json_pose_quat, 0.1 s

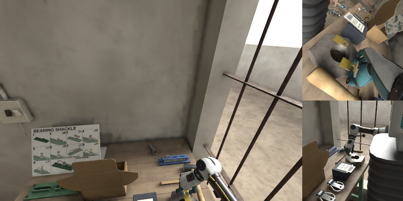R 357 -297 48, 0 0 -100, 20 98 0, 15, tips 17 25 107, 18 67 108, 6 43 66, -10 40 59, -21 40 53. Base. Camera 78 -30 789, 85 -24 -47, -27 -96 0
{"arm": {"position": [0.357, -0.297, 0.048], "rotation": [0.002, -0.099, -0.995, 0.001], "gripper": 0.015, "thumb": [0.017, 0.025, 0.107], "index": [0.018, 0.067, 0.108], "middle": [0.006, 0.043, 0.066], "ring": [-0.010, 0.040, 0.059], "little": [-0.021, 0.040, 0.053]}, "base": [0.000, 0.000, 0.000]}

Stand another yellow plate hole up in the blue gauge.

{"arm": {"position": [0.360, -0.297, 0.056], "gripper": 0.000, "thumb": [0.017, 0.028, 0.105], "index": [0.018, 0.062, 0.106], "middle": [0.006, 0.044, 0.065], "little": [-0.021, 0.041, 0.053]}}
